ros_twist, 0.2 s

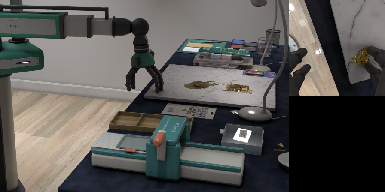R 430 538 25, 10 6 -99, 84 53 11, 111, tips 18 -63 147, 18 64 146, -18 64 146, -18 -63 146. Camera 2029 -420 621, -81 49 -32, 51 86 2

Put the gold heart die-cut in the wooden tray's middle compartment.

twist: {linear: {x: -0.070, y: -0.043, z: -0.001}, angular: {x: 0.01, y: 0.02, z: -0.37}}
gripper: {position: 0.107}
thumb: {thumb_x: 0.000, thumb_y: 0.000, thumb_z: 0.000}
index: {index_x: 0.000, index_y: -0.005, index_z: 0.001}
middle: {middle_x: 0.000, middle_y: -0.006, middle_z: 0.001}
ring: {ring_x: 0.000, ring_y: 0.000, ring_z: 0.000}
